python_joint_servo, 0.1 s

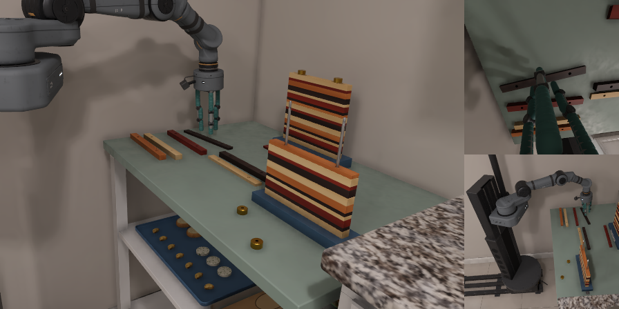R joints -54 18 79 45 -18 62 -41, 577 424 44, 5 2 -100, 86 -51 3, 43. Torso joints 839. Base. Camera 312 -924 442, 24 91 -34, 97 -23 5
arm.servo_j([-0.936, 0.318, 1.375, 0.782, -0.310, 1.089, -0.708])
arm.gripper.move(0.043)
torso.move(0.839)
base.move(0.000, 0.000, 0.000)

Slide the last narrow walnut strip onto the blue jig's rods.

arm.servo_j([-0.924, 0.295, 1.364, 0.794, -0.327, 1.154, -0.722])
